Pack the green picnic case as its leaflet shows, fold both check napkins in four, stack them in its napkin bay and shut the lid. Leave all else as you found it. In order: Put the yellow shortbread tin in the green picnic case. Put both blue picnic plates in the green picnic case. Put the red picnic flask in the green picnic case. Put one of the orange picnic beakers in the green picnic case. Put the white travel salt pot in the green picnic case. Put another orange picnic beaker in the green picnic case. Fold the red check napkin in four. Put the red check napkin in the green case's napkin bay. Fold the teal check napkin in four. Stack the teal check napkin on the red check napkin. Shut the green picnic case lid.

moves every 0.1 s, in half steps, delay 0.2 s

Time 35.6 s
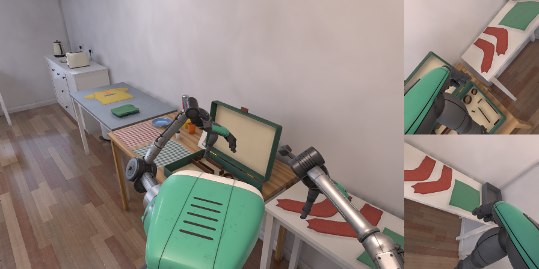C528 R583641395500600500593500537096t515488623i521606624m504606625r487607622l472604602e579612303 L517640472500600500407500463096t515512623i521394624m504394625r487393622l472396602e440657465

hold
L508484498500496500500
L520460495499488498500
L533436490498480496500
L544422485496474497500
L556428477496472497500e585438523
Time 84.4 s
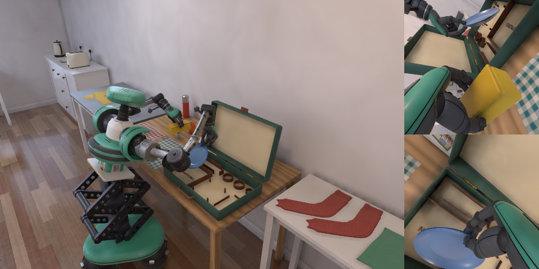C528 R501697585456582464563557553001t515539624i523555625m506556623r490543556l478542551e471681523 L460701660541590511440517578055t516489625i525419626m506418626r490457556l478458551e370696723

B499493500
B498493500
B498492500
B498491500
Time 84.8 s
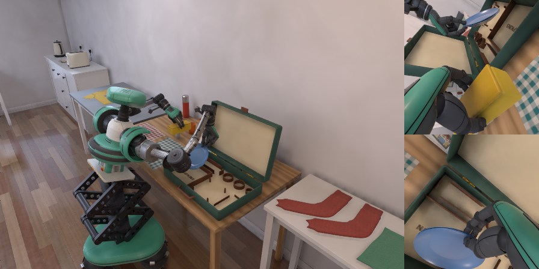C528 R502698583456582464563557553001t515539624i523555625m506556623r490543556l478542551e472681521 L462701658541590511440517578055t516489625i525419626m506418626r490457556l478458551e371696721

B498490500
B497490500
B497489500
B497490500
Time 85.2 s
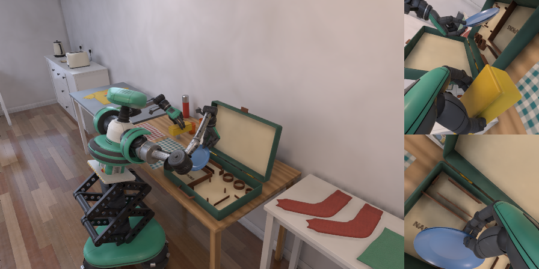C528 R503698579456582464563557553001t515539624i523555625m506556623r490543556l478542551e474681517 L463701654541590511440517578055t516489625i525419626m506418626r490457556l478458551e372696717

B498490500
B498490500
B498490500
B498492500
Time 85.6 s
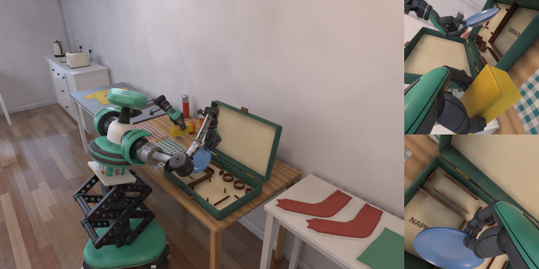C528 R505697575456582464563557553001t515539624i523555625m506556623r490543556l478542551e475681513 L465701650541590511440517578055t516489625i525419626m506418626r490457556l478458551e374696713

Ri499490496 B498493500
B498494500
B499494500
B499496500
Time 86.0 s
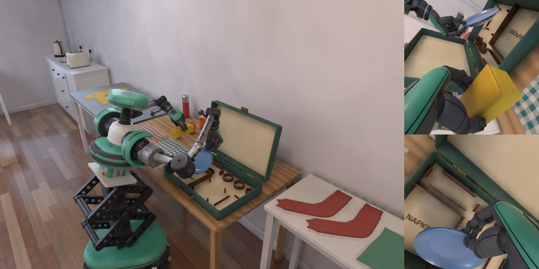C528 R507698572456582464563557553001t515539624i523555625m506556623r490543556l478542551e477681510 L467701647541590511440517578055t516489625i525419626m506418626r490457556l478458551e376696710

hold
B500499500
Rt503526487
B499498500
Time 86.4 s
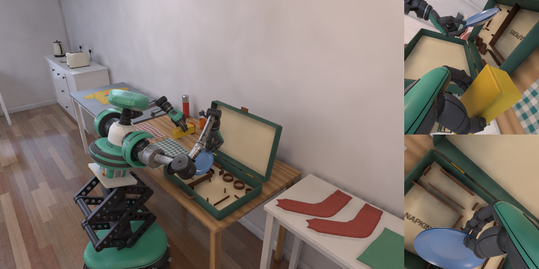C528 R508698571456582464563557553001t515539624i524555625m506556623r490543556l478542551e478681509 L467701645541590512440517578055t516489625i525419626m506418626r490457556l478458551e377696709

B499496500
B499495500
R499498498 B499494500
B498493500
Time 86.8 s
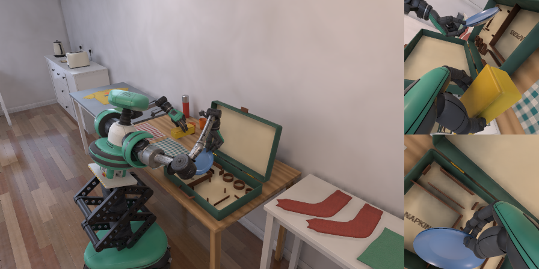C528 R508697570456582464563557553001t515540624i524555625m506556624r490543556l478542551e478681508 L468701645541590511440517578055t516489625i525419626m506418626r490457556l478458551e377696708

B498491500
B497491500
B497490500
B498490500
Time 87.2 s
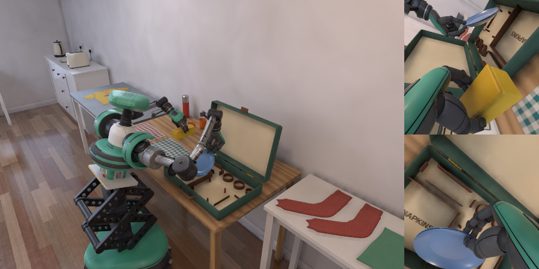C528 R509697567456582464563557553001t515540624i524555625m506556624r490543556l478542551e480681505 L469701642541590511440517578055t516489625i525419626m506418626r490457556l478458551e378696705

B498489500
B497490500
B497490500
B498490500
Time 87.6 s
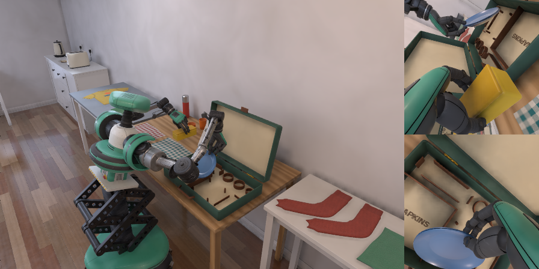C528 R511698563456582464563557553001t515540624i524555625m506556624r490543556l478542551e481681501 L471701638541590511440517578055t516489625i525419626m506418626r490457556l478458551e380696701

B498490500
B498492500
B498493500
B499494500
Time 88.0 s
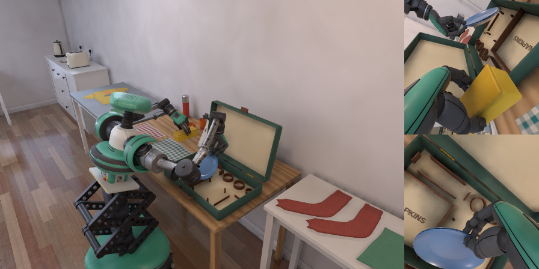C528 R513698559456582464563557553001t515540624i524555625m506556624r490543556l478542551e483681497 L473701634541590511440517578055t516489625i525419626m506418626r490457556l478458551e382696697

B499495500
B499496500
hold
hold
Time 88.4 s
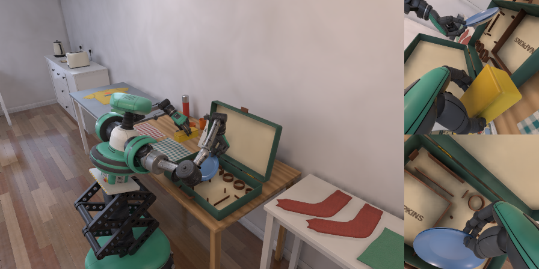C528 R514698557456582464563557553001t515540624i524555625m506556624r490543556l478542551e484681495 L474701632541590511440517578055t516489625i525419626m506418626r490457556l478458551e383696695

B500499500
B499498500
B499496500
B499495500
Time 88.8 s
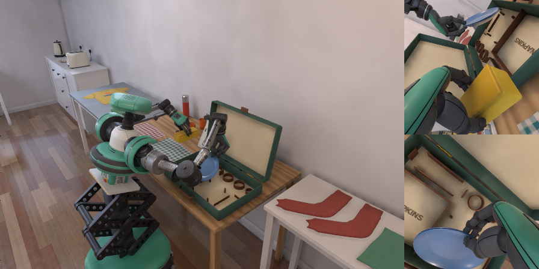C528 R514697556456582464563557553001t515540624i524555625m506556624r490543556l478542551e485681494 L474701631541590511440517578055t516489625i525419626m506418626r490457556l478458551e384696694

B499493500
Li498512499 B498493500
B498492500
B498491500
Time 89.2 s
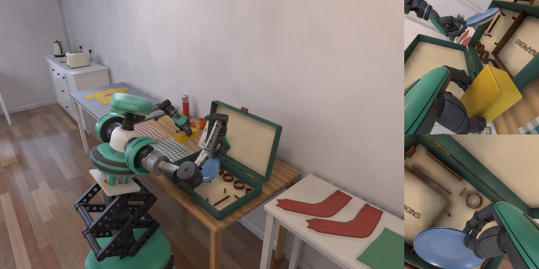C528 R516698554456582464563557553001t515540624i524555625m506556624r490543556l478542551e486681492 L475701629541590511440517578055t516489625i525419626m506418626r490457556l478458551e385696692

B498490500
B497489500
B497489500
B497489500
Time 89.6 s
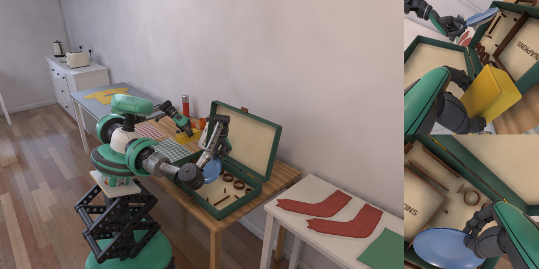C528 R517698551456582464563557553001t515540624i524555625m506556624r490543556l478542551e487681489 L477701625541590511440517578055t516489625i524419626m506418626r490457556l478458551e386696689

B498490500
B498491500
B498491500
B498492500
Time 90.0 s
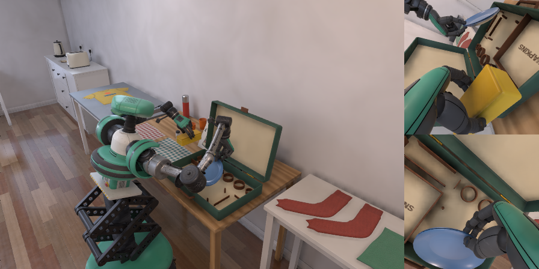C528 R519698546456582464563557553001t515540624i524555625m506556624r490543556l478542551e489681485 L479701621541590512440517578055t516489625i524419626m506418626r490457556l478458551e388696685

B498493500
B498494500
B499495500
B499496500
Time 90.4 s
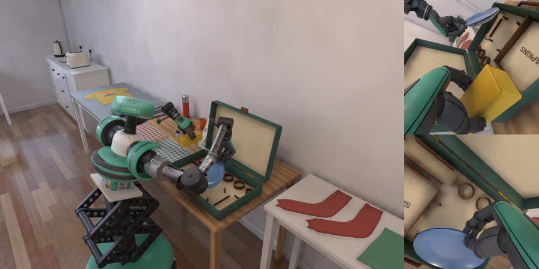C528 R521698543456582464563557553001t515540624i524555625m506556624r490543556l478542551e491681481 L480701618541590511440517578055t516489625i524419626m506418626r490457556l478458551e390696682

hold
hold
B500499500
B500498500
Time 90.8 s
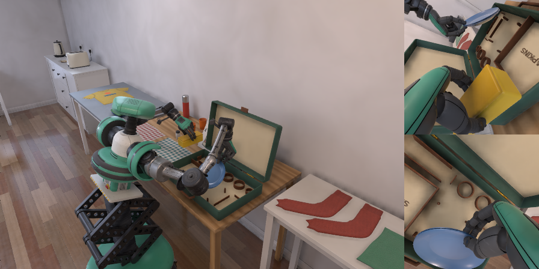C528 R521698542456582464563557553001t515540624i524555625m506556624r490543556l478542551e492681480 L481701617541590512440517578055t516489625i524419626m506418626r490457556l478458551e390696680

B499496500
B499495500
B498493500
B498492500
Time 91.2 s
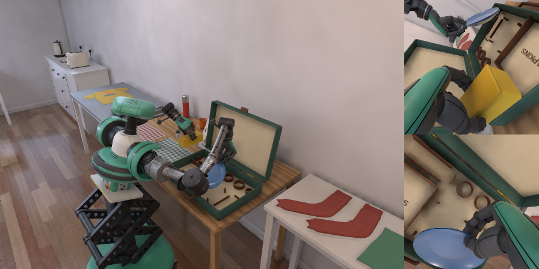C528 R522698541456582464563557553001t515540624i524555625m506556624r490543556l478542551e492681479 L482701616541590511440517578055t516489625i524419626m506418626r490457556l478458551e391696679

B498491500
B498491500
B498490500
B498490500
